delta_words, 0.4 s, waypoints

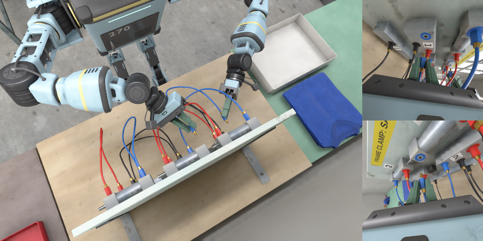R 48 686 199, 74 57 -37, -68 65 -35, 15. L 189 788 278, -27 25 -93, -30 -94 -17, 15. Base. Camera 1853, 3 95 30, 100 -3 0

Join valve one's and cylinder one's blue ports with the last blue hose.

R up 2 near 7 tipaway 0 close 15 L right 7 near 5 close 15 B500500500
